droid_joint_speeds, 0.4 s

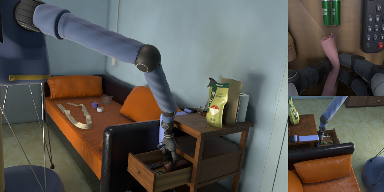R joints 72 46 -119 76 -36 -10 36, 804 -469 46, 22 -2 -98, 8 100 0, 7, tips 0 -17 177, 15 12 178, -15 12 179. Torso joints 583. Camera -146 -1538 774, 54 81 -22, 84 -54 8

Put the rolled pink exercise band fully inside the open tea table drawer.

[-0.08, -0.06, 0.01, -0.13, 0.05, 0.04, -0.03, 1.00, 0.000, 0.000, 0.000, 0.000, 0.000, 0.000, 0.000, 0.000, 0.000, 0.000]
